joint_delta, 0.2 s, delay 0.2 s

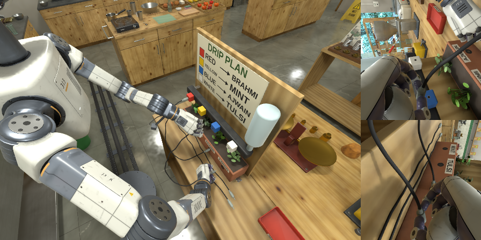R joints 61 49 -121 70 -136 -29 144, 565 -277 50, 76 10 -65, -13 99 0, 3, tips 18 34 106, 18 58 108, 6 45 63, -10 44 56, -22 42 50. L joints 34 0 -59 97 0 -63 -29, 551 -144 272, 75 14 -65, -18 98 0, 2, tips 17 -34 106, 20 -58 109, 6 -45 63, -10 -43 56, -22 -42 51. Torso joints 924. Base. Camera 342 -554 885, 18 61 -77, 94 -34 -5

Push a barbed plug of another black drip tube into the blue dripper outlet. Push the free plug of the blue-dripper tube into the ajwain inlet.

R536450444435472470585497t500505497i501493497m500500500r500500500l500500500 L528498501416579582458498t503483489i501516490m500500500r500500500l501501501 B500500500
